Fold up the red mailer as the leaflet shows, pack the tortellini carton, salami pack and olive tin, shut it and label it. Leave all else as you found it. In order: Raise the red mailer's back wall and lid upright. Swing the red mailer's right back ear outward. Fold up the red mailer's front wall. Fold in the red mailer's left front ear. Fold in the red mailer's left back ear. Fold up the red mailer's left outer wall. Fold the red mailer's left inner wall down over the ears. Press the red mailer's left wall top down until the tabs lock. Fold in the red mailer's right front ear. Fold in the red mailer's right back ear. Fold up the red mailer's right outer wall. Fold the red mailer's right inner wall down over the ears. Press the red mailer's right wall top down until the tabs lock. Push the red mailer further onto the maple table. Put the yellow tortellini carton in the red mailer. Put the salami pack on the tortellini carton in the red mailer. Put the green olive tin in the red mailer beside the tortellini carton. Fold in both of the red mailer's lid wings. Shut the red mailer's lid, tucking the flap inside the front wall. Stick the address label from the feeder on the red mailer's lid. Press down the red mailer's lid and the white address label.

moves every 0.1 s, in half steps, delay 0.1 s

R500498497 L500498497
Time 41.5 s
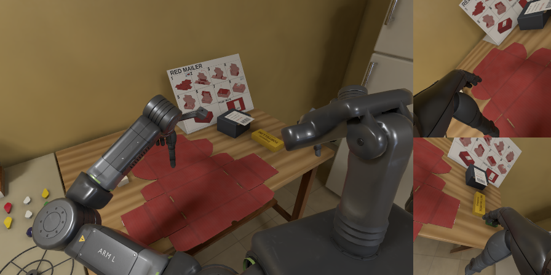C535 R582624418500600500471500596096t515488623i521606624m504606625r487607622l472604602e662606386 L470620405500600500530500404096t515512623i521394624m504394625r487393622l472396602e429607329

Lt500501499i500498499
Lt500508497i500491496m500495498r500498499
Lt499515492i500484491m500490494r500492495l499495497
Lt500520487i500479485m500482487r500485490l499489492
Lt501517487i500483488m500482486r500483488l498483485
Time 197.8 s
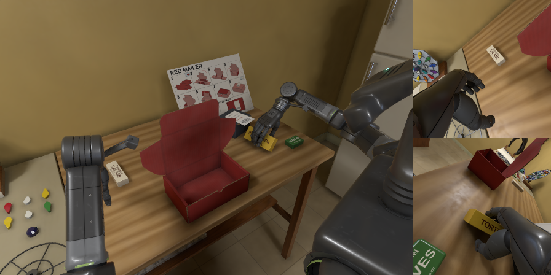C535 R565658472493600496420492441059t515535622i521608622m504611623r487610621l472603603e634623433 L429625368504600494557493418061t515491625i521416625m504415625r487414621l472412609e456619288

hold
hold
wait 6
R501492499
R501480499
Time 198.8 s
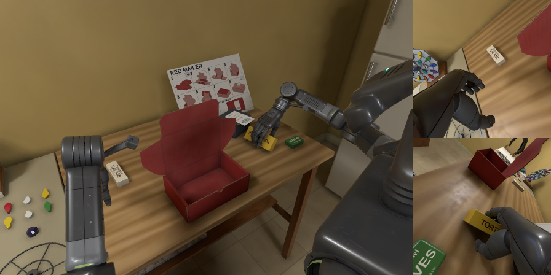C535 R565658472494600496419493441059t515535622i521608622m504610623r487609621l472603603e634622433 L429625368504600494557493418061t515491625i521416625m504415625r487414621l472412609e456619288

R501448499r500498501
R501414499i500499501m500499500r500498500
R497396491500506500500t501502500r500498501
R493400482500514500500t501503499i500498501m500499500
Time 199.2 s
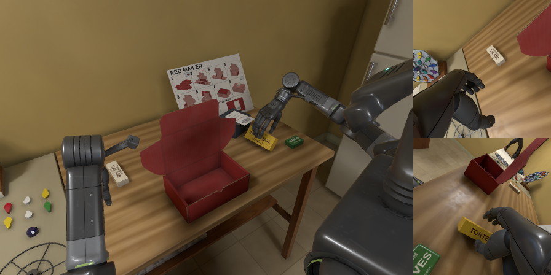C535 R565643472494600496418493443058t515535623i521607623m504609623r488606622l472603603e633617435 L429625368504600494557493418061t515491625i521416625m504415625r487414621l472412609e456619288

R489422472500522500500t500493502i500502500m500501501r500499500l500499501
R485450462500530500500t499496502i500499501m500497502r500496500l500496502e537486495
R482472456499536499500i500497502m500496502
R481482455500538500500i500495502m500495501r500496500l500501500
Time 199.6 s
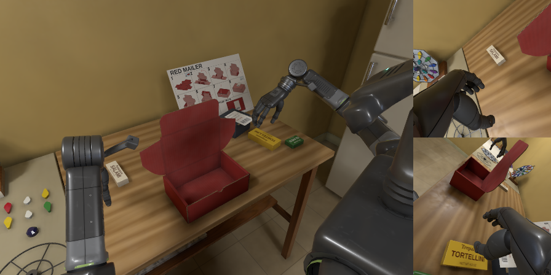C535 R562631465494600497408494461060t515532624i521606624m504607625r488603622l472600605e640614434 L429625368504600494557493418061t515491625i521416625m504415625r487414621l472412609e456619288

R479490456499536501500t500501500m500495500r500496500
R482492456499536501500i500497501m500494500r500496500l500501499
R481494455500538500500i500494500m500494500r500496500l500496502
R482494456500536500500i500494500m500494500r500496500l500495502
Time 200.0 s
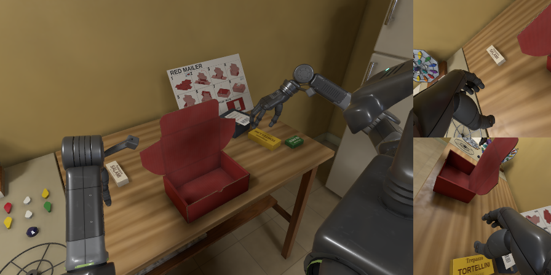C535 R558629456494600499401494488053t515533624i521601626m504600625r488598622l473598605e648613431 L429625368504600494557493418061t515491625i521416625m504415625r487414621l472412609e456619288

R481494455499536501500i500496500m500494500r500496500l500495502
R479494456499536501500i500495500m500494500r500496500l500495502
R480494457500536500500t500495500i500495500m500494500r500496500l499494501
R480494457500536500500i500496500m500495500r500496500l499495501
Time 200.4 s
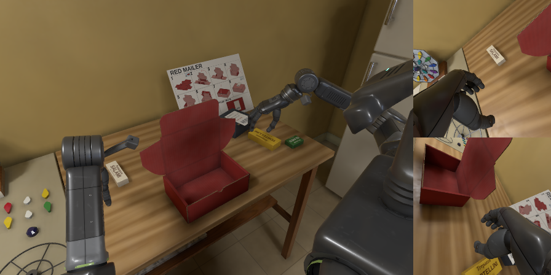C535 R553629447493600501401493514046t515532624i521593625m504593625r488593622l473589609e650612430 L429625368504600494557493418061t515491625i521416625m504415625r487414621l472412609e456619288

R481494455500536500500i500495500m500495500r500496500l499497500
R479494453500536500500t500496500i500495500m500495500r500496500l499501499
R478494455500538500500t500496500i500495500m500495500r500496500l499503498
R473494453499538501500i500495500m500495500r500496500l499504498
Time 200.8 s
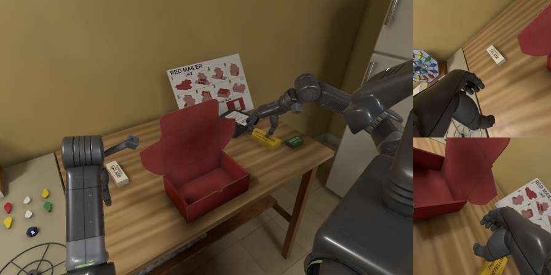C535 R549628439494600503407493537046t515527624i521588625m504587625r488588622l473582611e648612431 L429625368504600494557493418061t515491625i521416625m504415625r487414621l472412609e456619288

R466494449499538501500t500497500i500495500m500495500r500495500l499506498
R458494449500536500500t500497500i500495500m500495500r500495500l499508498
R441496443500534500500t500497500i500495500m500495500r500495500
R427498440500530500500t500497500i500495500m500495500r500495500e370500513
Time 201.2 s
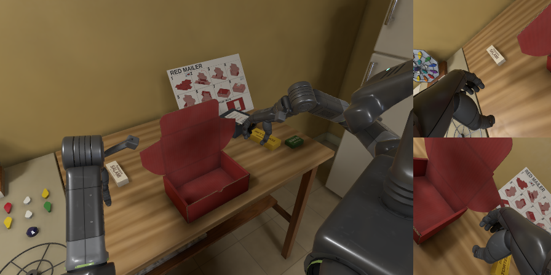C535 R539627427494600504423493563043t515522624i521581625m504580625r488582622l473588609e627615436 L429625368504600494557493418061t515491625i521416625m504415625r487414621l472412609e456619288

R418500440500526500500i500495500m500495500r500495500e367486505
R416500443500522500500t500498500i500495500m500496500r500495500e380462498
R414502441500520500500i500495500m500496500r500495500e387442491
R413500443500520500500t501498500i500495500m500496500r500495500e393428482
